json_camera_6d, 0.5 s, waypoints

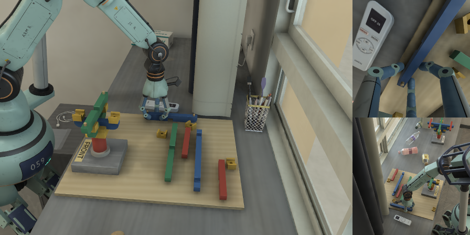R -77 -12 1180, -3 84 54, -8 54 -84, 36, tips 0 -26 147, 23 13 146, -23 13 146. Base. Camera 1466, 3 -84 -54
{"arm": {"position": [-0.077, -0.012, 1.180], "rotation": [0.997, 0.065, -0.048, -0.076, 0.540, -0.838], "gripper": 0.036, "thumb": [0.000, -0.026, 0.147], "index": [0.023, 0.013, 0.146], "middle": [-0.023, 0.013, 0.146]}, "base": [0.000, 0.000, 0.000]}

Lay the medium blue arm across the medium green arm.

{"arm": {"position": [-0.077, -0.013, 1.180], "rotation": [0.997, 0.064, -0.049, -0.076, 0.541, -0.838], "gripper": 0.019, "thumb": [0.000, -0.021, 0.147], "index": [0.017, 0.010, 0.147], "middle": [-0.017, 0.009, 0.146]}, "base": [0.000, 0.000, 0.000]}
